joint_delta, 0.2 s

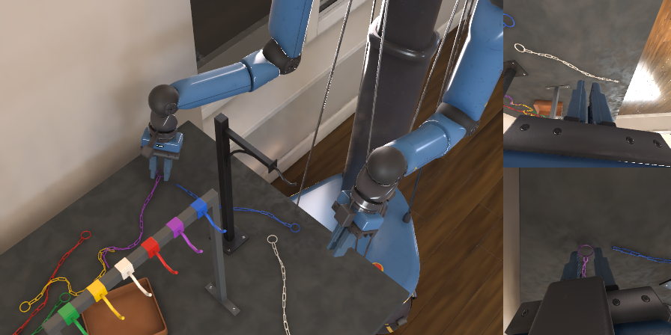R joints 31 0 97 7 -84 127, 446 -399 36, 27 -1 -96, -36 93 -11, 24. L joints -14 -3 119 3 -88 -18, 490 104 157, 45 -16 -88, 51 85 11, 10. Torso joints 787. Camera 1140 275 1292, -52 -30 -80, -50 87 0

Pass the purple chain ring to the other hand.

R465488552424478499495 L515511508519475540500
